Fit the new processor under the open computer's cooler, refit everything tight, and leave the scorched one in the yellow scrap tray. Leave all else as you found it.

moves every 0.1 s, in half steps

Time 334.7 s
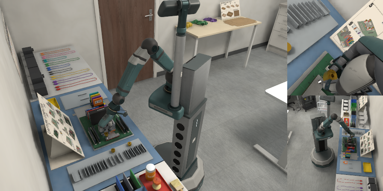C534 R444745508500600500419500441009t515530625i515564626m506544574e510625562

R516490491500496500500t501508498i501491498m500500498
R536486477500490500500t501510497i502489497m500500497
R560496459500484500500m500500497
R581510445500480500500m500500497
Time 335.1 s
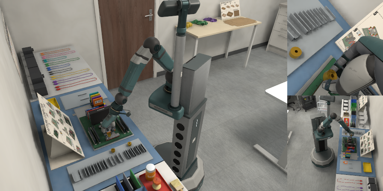C534 R450744503500600500423500436009t515530625i515564626m507544572e514624561

R589524439500478500500i501490497m500500497
R586532442501480498500
R560542459501486498500m500500497
R534550477500492500500
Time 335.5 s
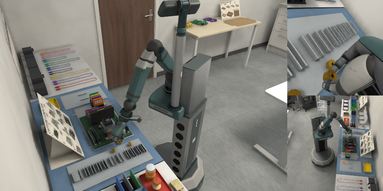C534 R466750493500600500433500426009t515530625i515563626m507544569e517625554

R515544489m500500497
R506530496
R503514499m500500497
hold
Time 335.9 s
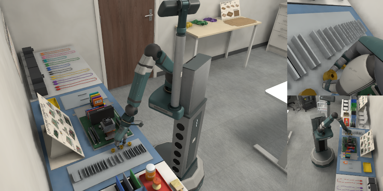C534 R468757491500600500434500425009t515530625i515563626m507544566e515629550

R502500501500500500500
Rm500501498
R500500500t500508498i501493498m500501499
Rt500503500i500498500
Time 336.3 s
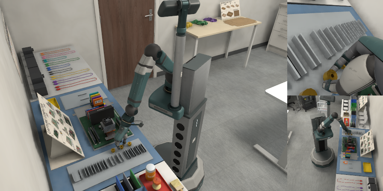C534 R468757491500600500434500425009t515530625i515564626m507545563e515629550

Rt500499500i500501500m500499501
Rt500497500i500503500
Rt500495500i500505500
Rt500494499i500506499m500501503
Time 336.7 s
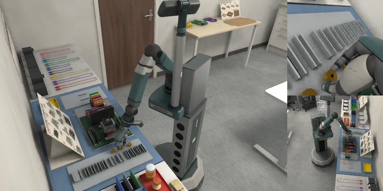C534 R468757491500600500434500425013t514527625i515567626m507544564e515629550

Rt501496500i500504500m500500504
Ri500501500m500500506
R500498500m499500506
R500488500t500501500m499500506
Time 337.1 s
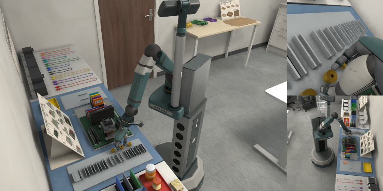C534 R468757491500600500434500425019t515523625i515570626m507544570e515629550

R500476500m500499504
R502460501m500500502
R502452501m500500501
R500466500
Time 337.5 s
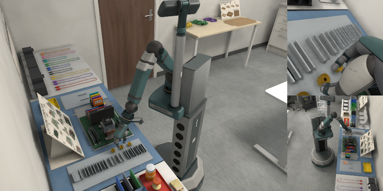C534 R468750491500600500434500425018t515524625i515570626m506544574e518625554

R500486500
hold
hold
R494486521500504500500t500506500i500494500
